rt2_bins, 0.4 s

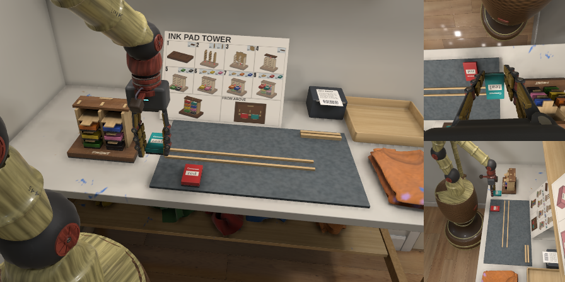R 394 19 123, 1 -2 -100, -34 94 -2, 48. Base. Camera -203 -417 662, 74 34 -58, 43 -90 3

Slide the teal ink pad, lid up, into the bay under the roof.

0 106 198 142 128 128 128 180 128 128 128
